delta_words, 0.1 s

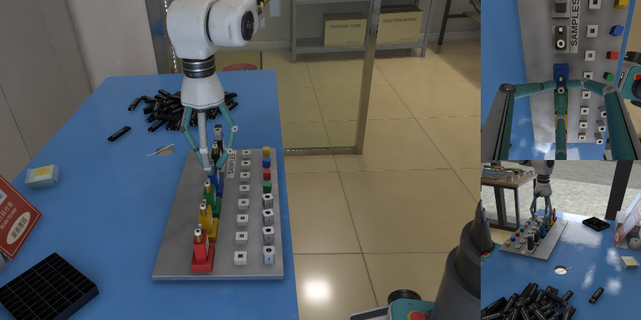R -89 449 688, 0 100 0, 84 0 -54, 20, tips 0 -16 199, 15 9 200, -14 8 200. Base. Camera 538, -3 54 84, 100 6 0

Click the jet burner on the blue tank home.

R up 5 away 1 open 1t500501500i500500500m499500500 B500500500
